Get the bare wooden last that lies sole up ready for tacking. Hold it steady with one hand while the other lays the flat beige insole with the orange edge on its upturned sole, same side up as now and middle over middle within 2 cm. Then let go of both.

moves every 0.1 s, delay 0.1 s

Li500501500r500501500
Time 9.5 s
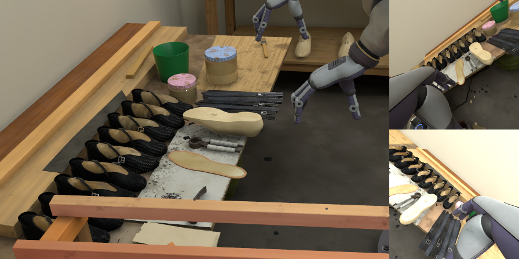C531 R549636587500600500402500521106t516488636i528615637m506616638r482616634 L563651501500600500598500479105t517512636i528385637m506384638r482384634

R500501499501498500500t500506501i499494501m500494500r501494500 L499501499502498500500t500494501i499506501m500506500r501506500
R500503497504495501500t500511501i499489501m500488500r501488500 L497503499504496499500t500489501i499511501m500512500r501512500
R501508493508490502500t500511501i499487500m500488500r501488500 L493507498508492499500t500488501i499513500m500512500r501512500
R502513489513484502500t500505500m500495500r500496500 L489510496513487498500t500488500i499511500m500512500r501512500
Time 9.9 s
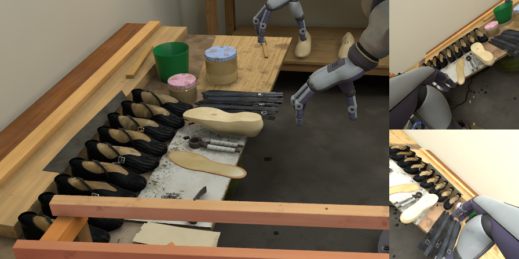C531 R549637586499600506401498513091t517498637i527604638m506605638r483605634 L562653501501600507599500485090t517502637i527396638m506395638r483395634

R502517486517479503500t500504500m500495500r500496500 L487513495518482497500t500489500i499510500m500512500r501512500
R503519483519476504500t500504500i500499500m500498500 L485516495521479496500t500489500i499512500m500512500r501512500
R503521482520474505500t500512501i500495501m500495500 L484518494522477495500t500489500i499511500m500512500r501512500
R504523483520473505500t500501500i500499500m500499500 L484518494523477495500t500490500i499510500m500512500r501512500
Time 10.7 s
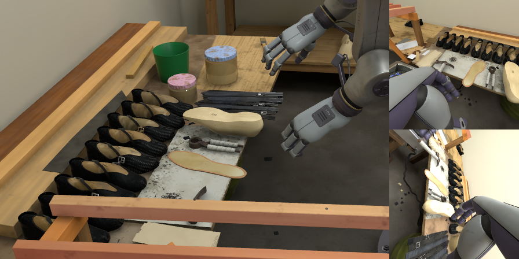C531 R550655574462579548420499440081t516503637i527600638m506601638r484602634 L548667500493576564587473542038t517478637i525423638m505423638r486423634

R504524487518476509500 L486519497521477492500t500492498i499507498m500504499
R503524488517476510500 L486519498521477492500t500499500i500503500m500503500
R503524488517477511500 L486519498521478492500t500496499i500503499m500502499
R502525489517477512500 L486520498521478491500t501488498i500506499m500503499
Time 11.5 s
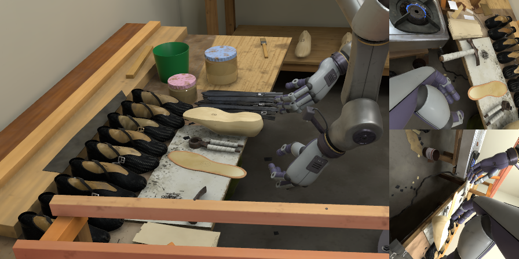C531 R549674563412532535472523407082t517502637i527600638m506601638r484602634 L534682501456534583537423551021t517466636i524430637m506427637r486425634

R497526493513481517500 L487520503519478489500
R496527494512481517500 L487519503520478488500t500503501
R494527496511482518500 L488519504519478488500
R492527497510483519500 L488519506518479488500
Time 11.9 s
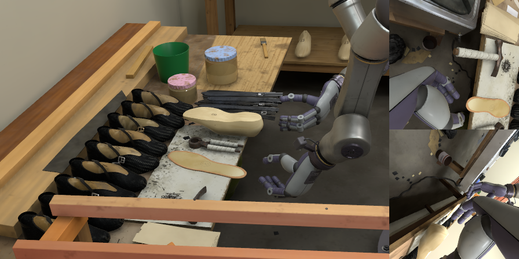C531 R547684560401503512489536407082t517502637i527600638m505601638r484602634 L528690502435521573507406534030t516472637i525425638m506425638r486425634

R492524498509486518500 L489517507516481490500
R492519500506489514500 L492513505513484492500
R494513501504492510500 L495509504510489494500
R496509502503495506500 L497505503506493496500
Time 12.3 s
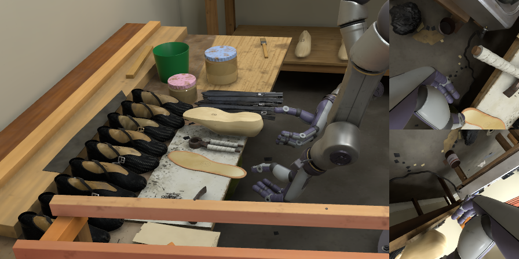C531 R544691558402481496496544410082t517502637i527600638m506601638r484602634 L524696504423517561490402515030t516472637i525425638m505425638r486425634

R498505501502498503500 L498503501503496497500
hold
hold
hold
hold
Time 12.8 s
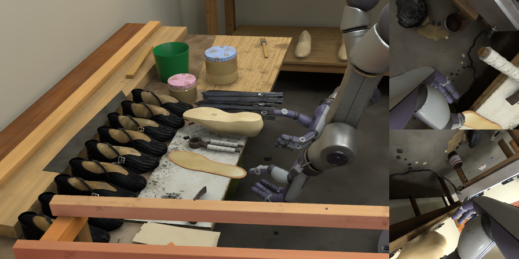C531 R543693558403477492496546411082t517502637i527600638m505601638r484602634 L523697504420518558486402510030t516472637i525425638m505425638r486425634

hold
R495500500 L498500502t500499500i500501500m500501500
R490500501499500500500 L496500504t500498500i500502500m500502500r500502500
R485500501 L494500507t500495499m500501500
R481501501 L492500509t500497500i500502500m500502500r500502500
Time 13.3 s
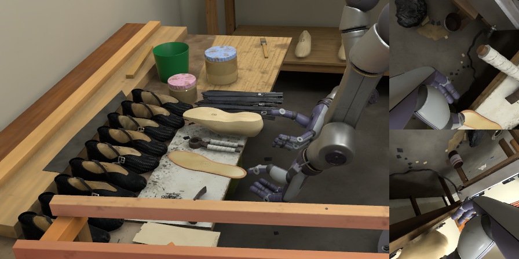C531 R540693559403477492496545411082t517502637i527600638m505601638r484602634 L522697505420518558486402510028t516471637i524427638m506426638r486426634

R479501501 L490500509t500497500m500501500r500502500
R479500501t500501500i500499500m500498500r500498500 L490500508t501495499i500503499m500502499r500503500
R481500502t500503500i500498500m500499500 L491500507500500501500t500500499i500501500m500501500
R485500502t500501500m500498500 L493500506t500497499i500502500m500502500r500504500
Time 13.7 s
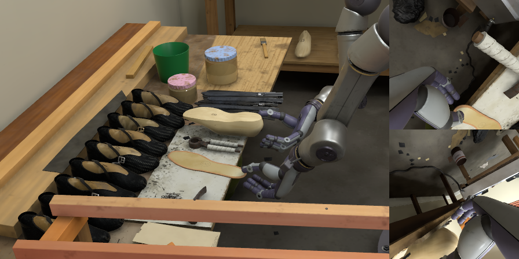C531 R531693560403477492496545411081t517503637i527600638m505600638r484601634 L517697509420517558486402510021t517466636i524429637m505428637r486428634

R490500501t500501500i500499500m500499500r500497500 L495500504t500501501i500500501
R494500501t500505500i500497500m500498500 L496500502t500499501i500504500m500504500
R497501500t500499500i500499500m500499500 Lt500502501i500501500m500501500
R499500500t500504500i500497500m500498500 Lt500496499i500504499m500502500
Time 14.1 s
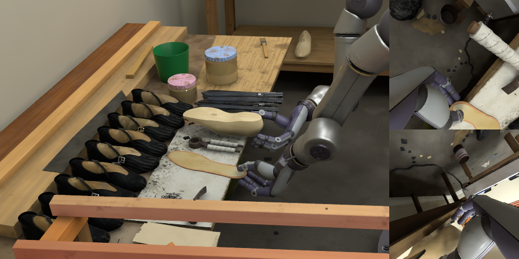C531 R527693560403477493496545411075t517506637i527597638m506599638r484598634 L515697511420517558486401510018t517466637i524431638m505431638r487432634

Rt500500499i500499500 Lt500499500i500501500m500499500
Rt500504500i500498500r500495500 Lt500495499i500503500m500501500r500505500
Rt500501500i500498500m500498500r500498500 Lt500500501i500501500m500502500r500503500
Rt500506500i499493500m500493500r501493500 Lt500497500i500504500m500505500r500505500
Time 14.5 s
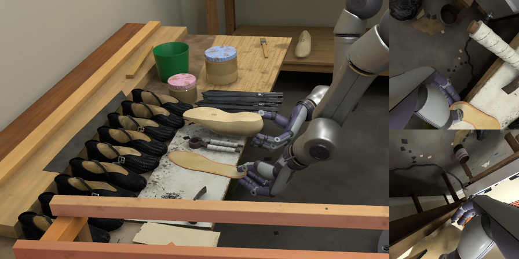C531 R527693560403477493496545411072t517508637i527596638m505597638r484595634 L515697511420517558486401510014t517463636i524434638m506431638r487434634

Rt500511500i499488500m500488500r501490500 Lt500497500i500504500r500505500
Rt500512500i499488500m500488500r501488500 Lt500495500i500504500m500505500r500505500
Rt500501500i500499500m500499500r500495500 Li500504500m500505500r500505500
Rt500505500i500498500m500499500r500495500 Lt500496500i500504500m500505500r500504500
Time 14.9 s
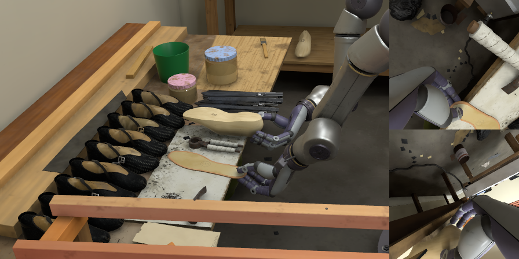C531 R527693560403477493496545411052t517517637i526585638m506586638r485586634 L515697511420517558486401510007t517460637i523437638m505436638r487439634

Rt500509499i500495499m500497499 Lt500496500i500504500m500505500
Rt500512499i499493499 Lt500496500i500505500m500505500
Rt500507499m500496499r500497500 Lt500497498i500501499m500500499r500502500
Rt500505499i500496499m500495499r500496500 Lt500493497i500503498m500500498
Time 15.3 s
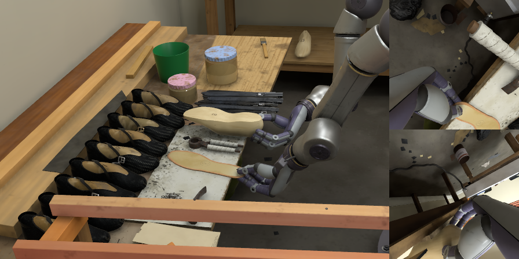C531 R527693560403477493496545411041t517525636i525580637m505584637r486581634 L515697511420517558486401510000t517458638i523441638m506442638r488443634

Ri500496500m500495500r500497499 Lt501489496i500504498m500501498
Rt500505499 Lt501491497i500505498
Rt499505499 Lm500503499
Ri500498500 Li500506498
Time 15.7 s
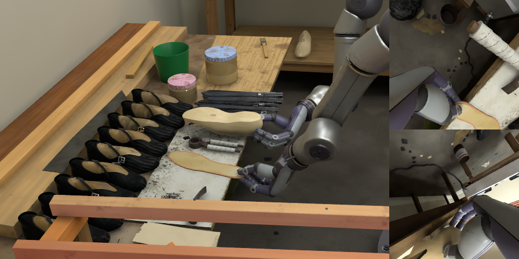C531 R527693560403477493496545411037t518526636i525578638m506581638r486579633 L515697511420517558486401510000t517456636i523441638m506440637r488445634

Rt499503500i500499500
Rt499501500
Rt499500500i500501500r500501500
hold
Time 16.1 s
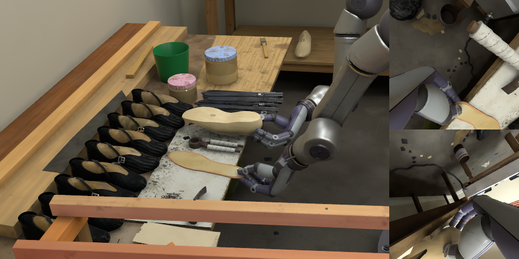C531 R527693560403477493496545411037t517526636i525577638m505581638r486579633 L515697511420517558486401510000t517456636i523441638m506440637r488445634

Rt499501500i500499500
Rt499501500i500499500
Rt499500500
hold
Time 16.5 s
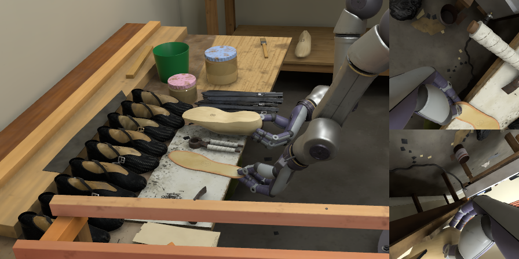C531 R527693560403477493496545411037t516525636i525577638m505580638r486579633 L515697511420517558486401510000t517456636i523441638m505440637r488445634

Rt500499500r500501501
Ri500501500m500499500
hold
Rr500499500 L500499500t501491497m500504499
L500495500t501490496i499507497m500504498
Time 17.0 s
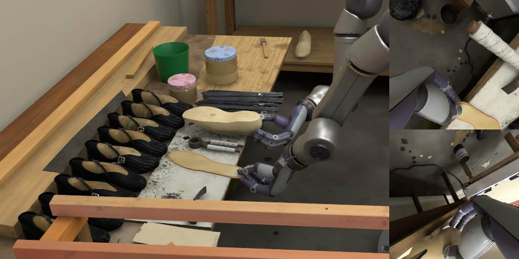C531 R527693560403477493496545411039t517524636i525578638m506580638r486580634 L515697511420517558486401510000t517456636i523441638m506440637r488445634

R500501500499500500500 L500490500501500501500t501489496r500501500
R500501500497500499500 L501482500503500503500
R500501500497500499500 L501474501504500506500
R500501501497500499500 L501467503505499507500
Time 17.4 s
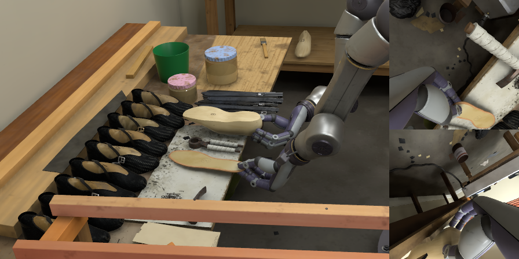C531 R527693560403477493496542409039t517524636i525578638m505580638r486580634 L516689511420511558491401507000t517456636i523442637m506441637r488445634

R501502501496500499500t500502500i500499500r500499500 L502462505505499508500
R501502500496500499500t500506500i500497500m500498500 L503461509504499506500
Rt500507499m500498499r500498500 L504463514503499503500
R500500500499500500500t500505499m500497499 L506468522501498502500
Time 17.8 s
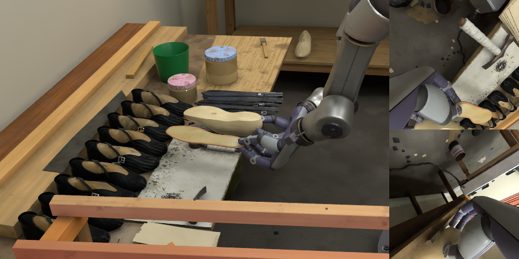C531 R527694560403478494497538407036t517526637i525577638m506580638r486579634 L517672514418501557499400500000t517456636i523442637m505441637r488446634

Ri500497499 L508473529500496501500
Rt500501500i500498500 L510481536500495500500
Rt499500500i500499500m500498500 L511487539501495500500
Rm500499500 L512495540501495500500
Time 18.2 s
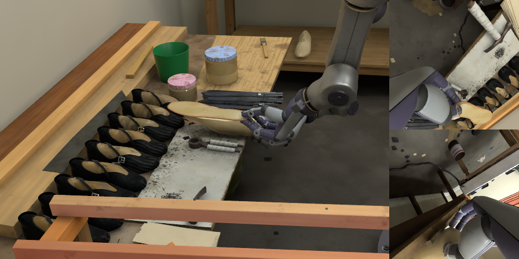C531 R527694560403478495497537407035t517526636i525576638m505579638r486578634 L521663528414501551499400500000t517456636i523442637m505441637r488446634

Rt499500500 L512498542500494500500
L512502541500494500500
L512503540500495500500
L511504536500495500500
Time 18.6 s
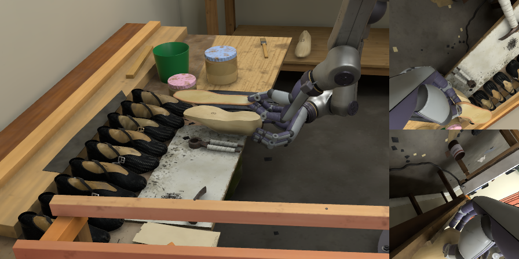C531 R527694560403478495497537407035t517526636i525577638m506579638r486578634 L526663546410501544500400501000t517456636i523442637m505441637r488446634

Rt500499500i500501500 L509504530501496500500
L507503520501498500500
L504501511500499500500
L502501505
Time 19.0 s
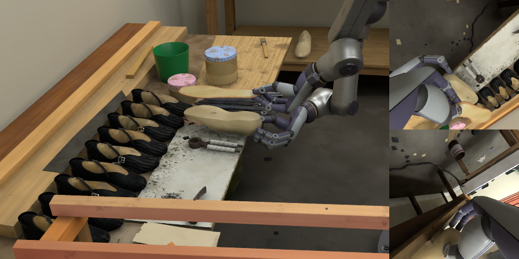C531 R527694560403478495497537407037t517525636i525577638m506579638r486578634 L530664555408500539500400500000t517456636i523442637m506441637r488446634

hold
hold
hold
hold
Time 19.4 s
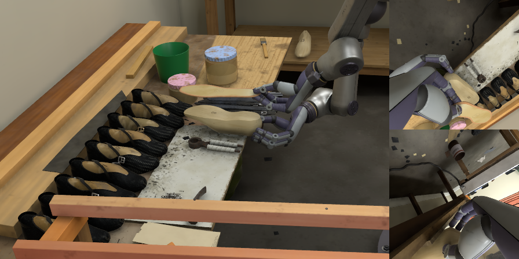C531 R527694560403478495497537407037t517525636i525577638m505579638r486578634 L530664555408500540500400500000t517456636i523442637m505441637r488446634

hold
hold
hold
hold
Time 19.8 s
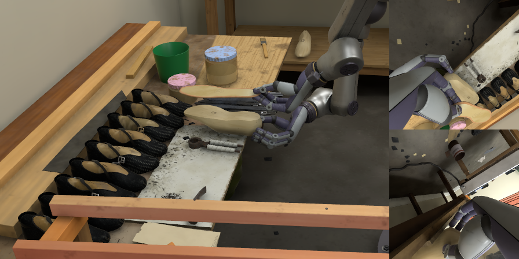C531 R527694560403478495497537407037t517525636i525577638m506579638r486578634 L530664555408500540500400500000t517456636i523442637m506441637r488446634

hold
hold
hold
hold
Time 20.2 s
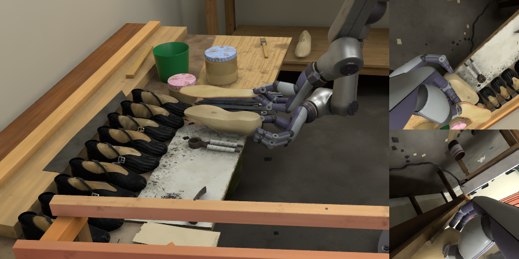C531 R527694560403478495497537407037t517525636i525577638m505579638r486578634 L530664555408500540500400500000t517456636i523442637m506441637r488446634

hold
hold
hold
hold
Rt499499500i500501500m500501500r500501500
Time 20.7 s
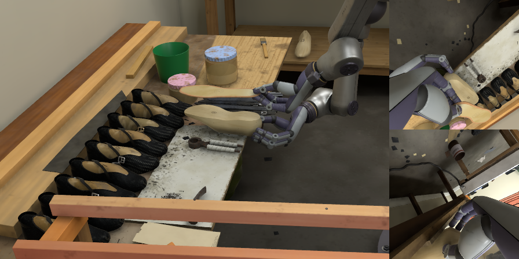C531 R527694560403478495497537407037t517525636i525577638m505579638r486578634 L530664555408500540500400500000t517456636i523442637m506441637r488446634

Rt499497500i500504500m500503500r500504500
Rt499495500i501506500m500505500r499506500
Rt500495500r499506500
Rm500503500
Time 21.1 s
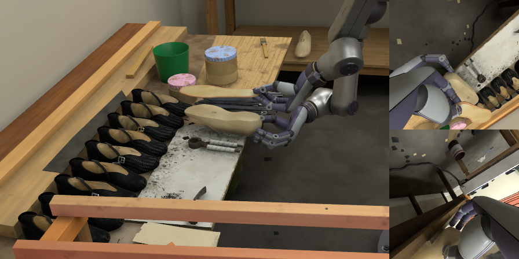C531 R527694560403478495497537407045t516521636i525582638m505582638r485582634 L530664555408500540500400500000t517456636i523442637m506441637r488446634

Ri500501500
hold
Rt500498500i500502500m500501500r500501500
R499499500t500497500i500503500m500503500r500503500
R499498500501501501500t500498500i500502500m500501500r500501500
R498496500t500495500i500504500m500504500r500504500
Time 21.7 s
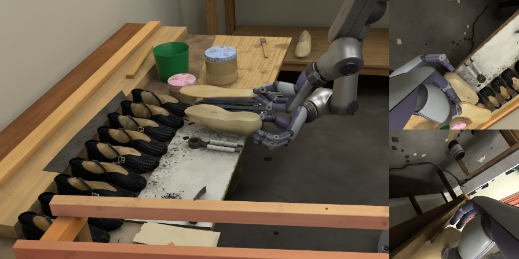C531 R527694561403478495497538407052t516517636i526586638m506586638r485587634 L530664555408500540500400500000t517456636i523442637m505441637r488446634

R497494500502502502500
R495494500502503503500m500503500
R494495499502502503500t500499500m500501500
R495497499502502502500
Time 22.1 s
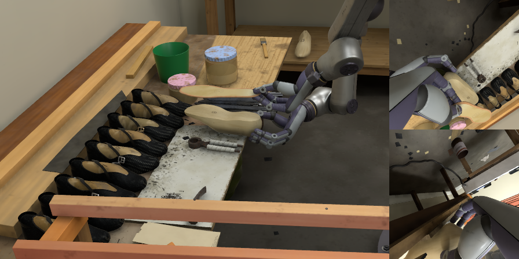C531 R525691561403475497492540409059t516513636i526589638m506589638r485589634 L530664555408500540500400500000t517456636i523442637m506441637r488446634

R496498500
hold
hold
R499500500t500502500i500498500m500498500r500498500
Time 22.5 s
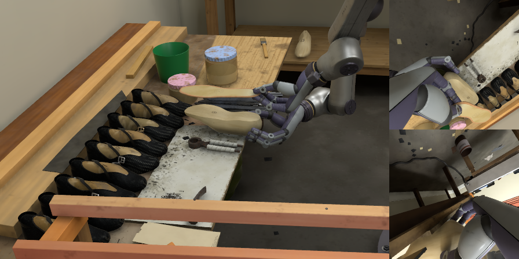C531 R524691560404474498491541409060t516513636i526589638m505589638r485590634 L530664555408500540500400500000t517456636i523442637m506441637r488446634

Rt500508500i499493500m500493500r501493500
R500500500i499492500m500492500
Rt500504500i500499500m500500499r500496500 L500500501
Rt501508500i500500499m500499499
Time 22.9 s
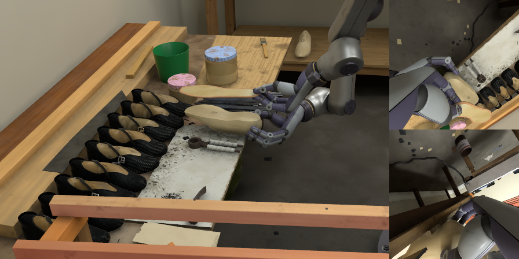C531 R524691560404474498491541409054t516515637i525584638m506587638r485583634 L530664555408500540500400500000t517456636i523442637m506441637r488446634

Rt501510499
Rt501511499i500496499m500495499r500498499
hold
Rt500509499m500494499
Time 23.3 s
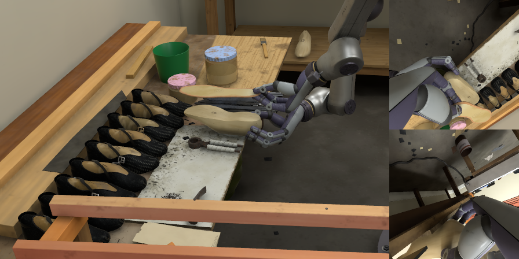C531 R524690561404474498490541409054t517517637i526585637m505589638r485584634 L530664555408500540500400500000t517456636i523442637m505441637r488446634

hold
Ri500496500
hold
L499501498500501500500
L497503494499505499500
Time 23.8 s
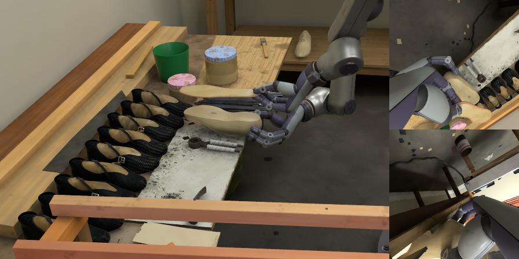C531 R524690561404474498491541409053t517516637i525584638m506588638r485583633 L530664555408500540500400500000t517456636i523442637m505441637r488446634

L497507494499506497500
L498510497499503496500
L500512500498501496500
L500512500497500495500
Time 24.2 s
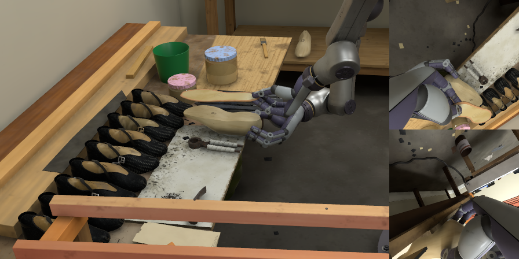C531 R524691561404474498491541409053t517516637i525584638m505588638r485583633 L529668554411505545495400502000t517456636i523442637m505441637r488446634

L500512499496500494500
L500510500497500493500
L500509500497500492500
L499505501497500493500
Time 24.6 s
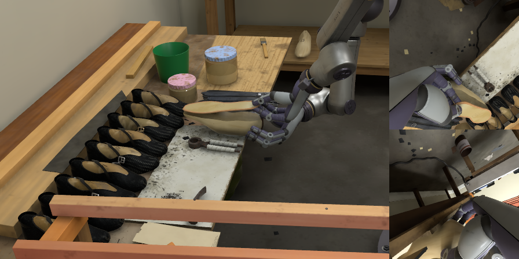C531 R524691561404474498491541409053t517516637i525584638m506588638r485583633 L529674553412516544486401507000t517456636i523442637m506441637r488446634

L500503501497500493500
L500501501497501493500
L498500502497501493500t500495499i500504499m500501500
L497499501497501493500t500501500i500501500m500501500
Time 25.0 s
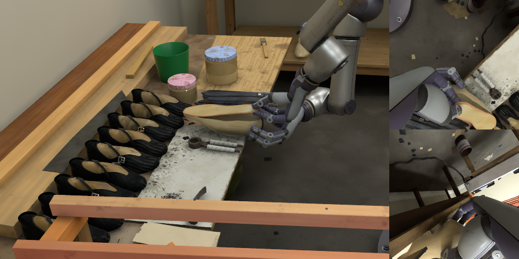C531 R524691561404474498491541409053t517516637i525584638m506588638r485583633 L529676554414528543475404513000t517456636i523442637m506441637r488446634

L497498501496501493500i500499500m500499500r500499500
L497497501496500493500t500501500i500498500m500498500r500498500
L499498500497500492500t500502500i500498500m500497500r500497500
L501500500497501492500t500503500i500497500m500497500r500496500
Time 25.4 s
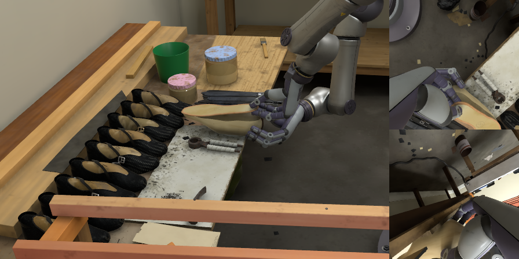C531 R524691561404474498491541409053t517516637i525584638m506588638r485583633 L528675554417540540465408518002t517458636i523439638m506439638r488444634

L502501499497501493500t500505500i500495500m500495500r499492500
L504501499497501493500i500495500r499492499
L505502499497501494500m500497500r499492500
L505503499498500495500t500502500i500498500m500498500
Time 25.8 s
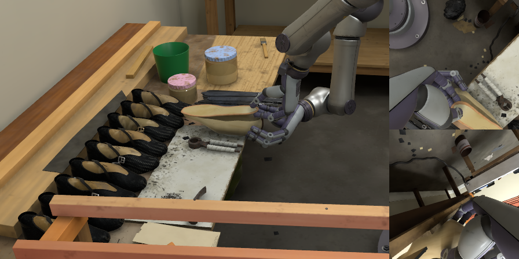C531 R524691561404474498491541409053t517516637i525584638m506588638r485583633 L530676554422549539456413522011t517462636i524435638m506435638r487437634

L505504499499500497500
L505505498499500498500
L505504498
L506502498
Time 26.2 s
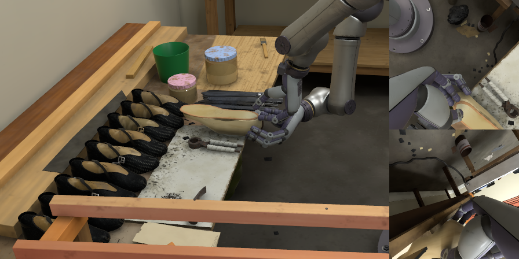C531 R524691561404474498491541409053t517516637i525584638m505588638r485583633 L532678553425555538451416524014t517464636i524433638m506433638r487433634

L505500499
Rt499510499i500497500r500499500
hold
hold
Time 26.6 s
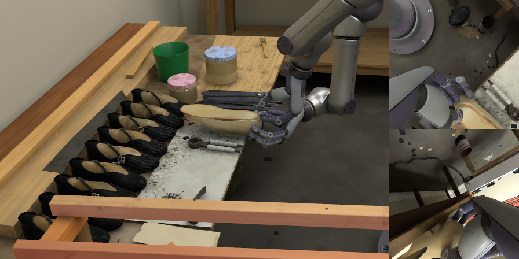C531 R524691561404474498491541409053t517517637i525584638m505588638r485583633 L534678552425555538451416524015t517464636i524433638m505433638r487433634

hold
hold
hold
hold
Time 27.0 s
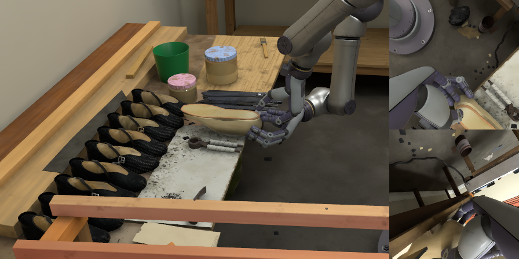C531 R524691561404474498491541409053t516517637i525584638m505588638r485583634 L534678552425555538451416525015t517464636i524433638m506433638r487433634

hold
hold
hold
hold
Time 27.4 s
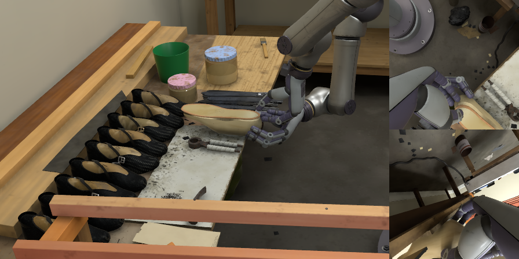C531 R524691561404474498490541409053t516517637i525584638m506588638r485583634 L534678552425555538451416524015t517464636i524433638m505433638r487433634

hold
hold
hold
hold
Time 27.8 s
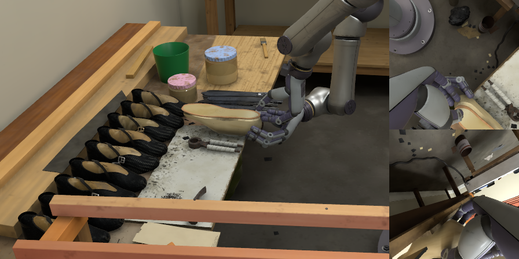C531 R524691561404474498490541409053t516517637i525584638m506588638r485583634 L534678552425555538451416524015t517464636i524433638m506433638r487433634

hold
hold
hold
hold
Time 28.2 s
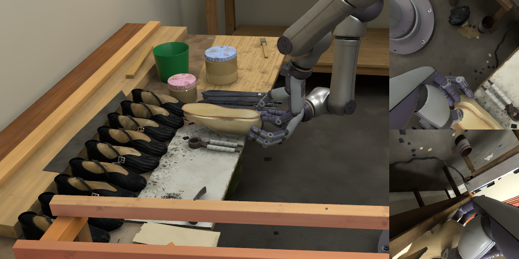C531 R524691561404474498490541409053t516517637i525584638m506588638r485583634 L534678552425555538451416524015t517464636i524433638m505433638r487433634

hold
hold
hold
hold
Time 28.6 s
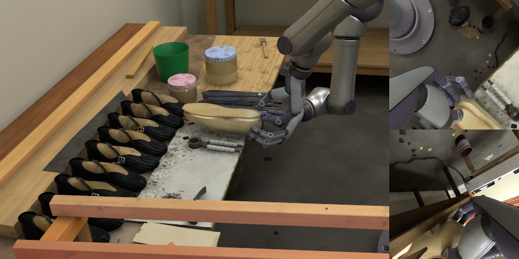C531 R524691561404474498490541409053t516517637i525584638m506588638r485583634 L534678552425555538451416524015t517464636i524433638m505433638r487433634

hold
hold
hold
hold
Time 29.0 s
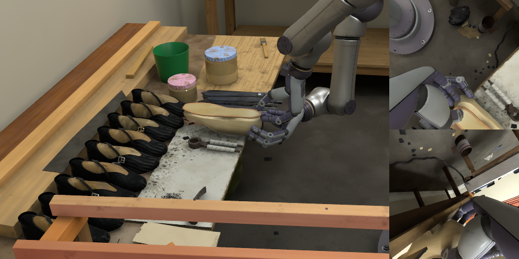C531 R524691561404474498490541409053t516517637i525584638m505588638r485583634 L534678552425555538451416524015t517464636i524433638m506433638r487433634

hold
hold
hold
hold
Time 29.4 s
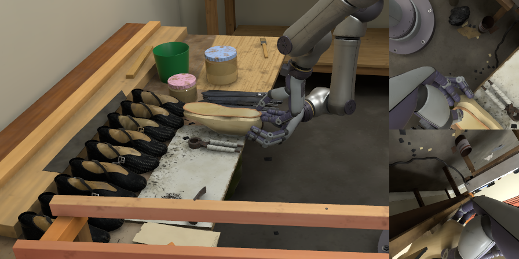C531 R524691561404474498490541409053t516517637i525584638m506588638r485583634 L534678552425555538451416524015t517464636i524433638m505433638r487433634

hold
hold
Rt499507499i500498499m500497499r500500501 L501498499r500499500
Rt500502500i500499500m500499500r500500501 L503495498t500504500i500497500m500497500r500496500
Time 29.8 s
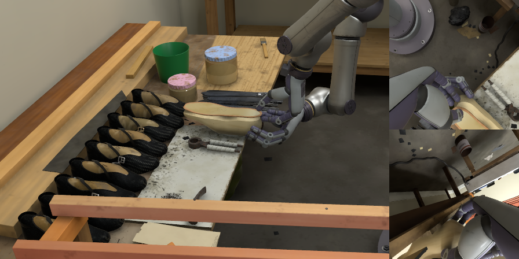C531 R524691561404474498490541409053t516517637i525584638m506588638r485583634 L534678552425555538451416524015t517464636i524433638m505433638r487433634

Rt500499500i500501500m500501500r500501500 L506490496
Rt500499500i500502500m500501500r500501499 L509485495i500497500m500497500
Rt500498500i500502500m500502500r500502499 L510482492t500504500i500496500m500496500r500496500
Rt500499500i500501500m500501500r500501500 L510481490
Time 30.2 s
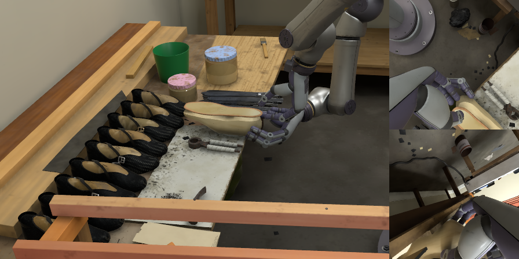C531 R524691561404474498491541409056t516515637i526586638m506589638r485585634 L537673550425555538451416524022t516468636i524430638m506429638r486429634

R502500499t500496500i500504500m500504500r500504500 L508481488t500505500i501494500m500494500r500495500
R505500498t500497500m500502500r499506500 L507482488t500503500i500497500m500497500r500498500
R509499497t500495500i501507500m500504500r499508500 L507482487t500506500i501494500m500494500r499494500
R513499496t500498500i500503500m500501500r500505500 L506482486
